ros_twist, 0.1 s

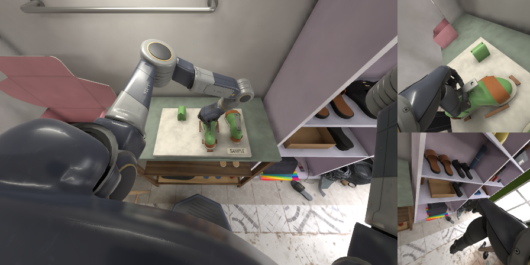R 282 -443 327, 9 4 -100, 92 -38 7, 96, tips 15 -12 123, 21 106 124, 4 106 125, -13 107 122, -28 104 102. L 489 145 112, 1 0 -100, 37 -93 0, 7, tips 18 -31 107, 18 -61 108, 6 -45 62, -10 -43 56, -22 -41 51. Base. Head 23 57. Camera 98 26 647, 49 21 -84, 40 -92 0

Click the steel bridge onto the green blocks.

right_twist: {linear: {x: 0.000, y: 0.000, z: 0.000}, angular: {x: 0.00, y: 0.00, z: 0.00}}
right_gripper: {position: 0.096}
right_thumb: {thumb_x: 0.000, thumb_y: 0.000, thumb_z: 0.000}
right_index: {index_x: 0.000, index_y: 0.000, index_z: 0.000}
right_middle: {middle_x: 0.000, middle_y: 0.000, middle_z: 0.000}
right_ring: {ring_x: 0.000, ring_y: 0.000, ring_z: 0.000}
right_little: {little_x: 0.000, little_y: 0.000, little_z: 0.000}
left_twist: {linear: {x: -0.035, y: -0.035, z: -0.005}, angular: {x: 0.00, y: 0.00, z: 0.00}}
left_gripper: {position: 0.000}
left_thumb: {thumb_x: 0.000, thumb_y: 0.000, thumb_z: 0.000}
left_index: {index_x: 0.000, index_y: 0.000, index_z: 0.000}
left_middle: {middle_x: 0.000, middle_y: 0.000, middle_z: 0.000}
left_ring: {ring_x: 0.000, ring_y: 0.000, ring_z: 0.000}
left_little: {little_x: 0.000, little_y: 0.000, little_z: 0.000}
cmd_vel: {linear: {x: 0.000, y: 0.000}, angular: {z: 0.00}}
head: {pan: 0.00, tilt: 0.00}
